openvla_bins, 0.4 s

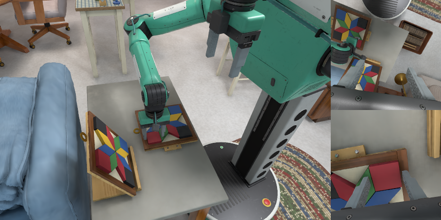R -47 99 885, -5 72 69, -96 15 -23, 61. L 129 -111 502, -5 72 70, 44 64 -63, 79. Camera 724, 5 -72 -69

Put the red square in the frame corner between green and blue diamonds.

132 93 93 128 128 128 175 128 128 128 128 128 128 184
